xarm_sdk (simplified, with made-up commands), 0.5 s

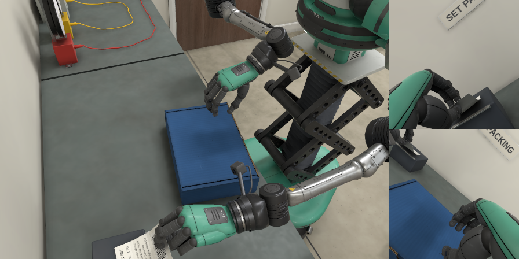R 482 123 134, 28 -1 -96, 96 1 28, 35, tips 15 22 124, 21 72 125, 4 72 126, -13 72 121, -28 74 110. L 746 393 118, 73 -9 -68, -67 9 -74, 0, tips 15 -42 122, 23 -54 124, 6 -53 124, -10 -41 57, -22 -41 52. Base. Camera 797 648 687, -28 -64 -72, -92 40 1
right.set_servo_cartesian([481.9, 122.9, 134.0, 163.9, 0.5, 90.5])
right.set_gripper_position(311)
right.move_thumb(14.8, 21.8, 124.3)
right.move_index(21.1, 72.1, 125.4)
right.move_middle(4.1, 72.0, 125.7)
right.move_ring(-12.9, 72.3, 121.3)
right.move_little(-28.0, 74.3, 109.6)
left.set_servo_cartesian([745.8, 393.1, 117.9, -132.7, 0.2, -97.1])
left.set_gripper_position(0)
left.move_thumb(15.3, -41.6, 122.2)
left.move_index(23.0, -54.5, 124.1)
left.move_middle(6.3, -52.7, 124.0)
left.move_ring(-9.6, -41.1, 57.1)
left.move_little(-21.6, -40.7, 51.7)
base.move(0.0, 0.0, 0.0)

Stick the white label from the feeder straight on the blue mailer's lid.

right.set_servo_cartesian([482.3, 123.0, 133.9, 163.9, 0.5, 90.5])
right.set_gripper_position(313)
right.move_thumb(14.5, 22.0, 123.9)
right.move_index(21.1, 72.1, 124.7)
right.move_middle(4.0, 71.9, 125.7)
right.move_little(-27.9, 74.1, 109.6)
left.set_servo_cartesian([726.8, 379.7, 169.9, -131.8, 0.4, -96.7])
left.move_thumb(16.3, -45.6, 120.8)
left.move_index(23.0, -51.5, 123.1)
left.move_middle(5.8, -50.0, 122.2)
left.move_ring(-10.8, -43.7, 55.4)
left.move_little(-21.4, -41.1, 51.2)
base.move(-0.1, 0.0, 0.0)
